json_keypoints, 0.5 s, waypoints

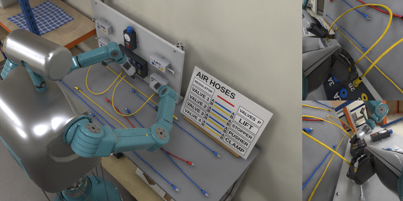R 603 -43 116, 44 23 -87, 7 95 29, 0, tips 18 37 106, 21 54 109, 7 45 63. L 600 171 106, 43 34 -83, -8 94 34, 0, tips 18 -38 106, 21 -53 108, 7 -45 63. Base. Camera -195 -775 1337, 46 45 -77, 70 -72 0
{"right": {"points": [550.1, -70.5, 220.6, 602.1, -52.4, 113.6, 603.6, -33.3, 119.4], "thumb": [18.4, 36.9, 106.0], "index": [21.3, 53.6, 108.6], "middle": [6.7, 44.8, 62.9]}, "left": {"points": [547.4, 129.6, 206.4, 598.7, 180.2, 109.9, 600.3, 161.5, 103.0], "thumb": [17.8, -37.8, 106.1], "index": [20.6, -52.8, 108.1], "middle": [6.9, -45.5, 62.6]}, "base": [0.0, 0.0, 0.000]}

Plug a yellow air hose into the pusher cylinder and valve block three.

{"right": {"points": [544.5, -69.8, 221.7, 596.4, -51.5, 114.6, 597.9, -32.4, 120.5], "thumb": [18.4, 47.8, 100.4], "index": [20.7, 42.8, 101.7], "middle": [6.7, 44.9, 62.9]}, "left": {"points": [542.2, 128.9, 205.6, 593.5, 179.6, 109.1, 595.1, 160.8, 102.2], "thumb": [18.6, -46.0, 102.5], "index": [20.5, -44.8, 103.5]}, "base": [0.0, 0.2, 0.000]}
